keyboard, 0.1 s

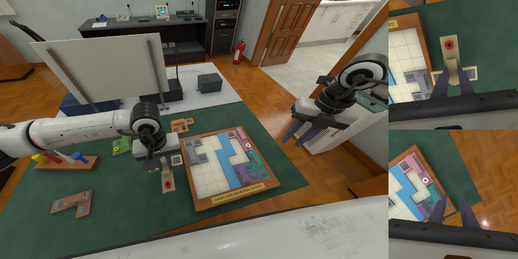R 357 394 268, 0 100 0, 92 0 -39, 34. L -110 472 206, 0 100 0, -97 0 -25, 23. Base. Camera 1342, 0 77 63, 100 0 0

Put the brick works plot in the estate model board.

L> d17 w3 e8 x23
